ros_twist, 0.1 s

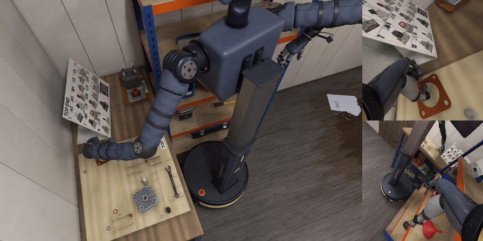R 17 -466 242, 0 0 -100, 13 99 0, 96, tips 15 -12 123, 21 106 124, 4 106 125, -13 107 122, -28 104 102. L 306 620 20, 2 -1 -100, -99 13 -2, 17, tips 17 -23 106, 17 -68 108, 6 -43 75, -10 -40 66, -21 -39 60. Base. Camera -428 561 1135, 46 -30 -83, -59 -81 -4

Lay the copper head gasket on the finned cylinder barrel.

right_twist: {linear: {x: 0.000, y: 0.000, z: 0.000}, angular: {x: 0.00, y: 0.00, z: 0.00}}
right_gripper: {position: 0.096}
right_thumb: {thumb_x: 0.000, thumb_y: 0.000, thumb_z: 0.000}
right_index: {index_x: 0.000, index_y: 0.000, index_z: 0.000}
right_middle: {middle_x: 0.000, middle_y: 0.000, middle_z: 0.000}
right_ring: {ring_x: 0.000, ring_y: 0.000, ring_z: 0.000}
right_little: {little_x: 0.000, little_y: 0.000, little_z: 0.000}
left_twist: {linear: {x: 0.003, y: 0.003, z: -0.039}, angular: {x: 0.00, y: 0.00, z: 0.00}}
left_gripper: {position: 0.017}
left_thumb: {thumb_x: -0.001, thumb_y: -0.015, thumb_z: 0.000}
left_index: {index_x: 0.000, index_y: 0.000, index_z: 0.000}
left_middle: {middle_x: 0.000, middle_y: 0.000, middle_z: 0.000}
left_ring: {ring_x: 0.000, ring_y: 0.000, ring_z: 0.000}
left_little: {little_x: 0.000, little_y: 0.000, little_z: 0.000}
cmd_vel: {linear: {x: 0.000, y: 0.000}, angular: {z: 0.00}}
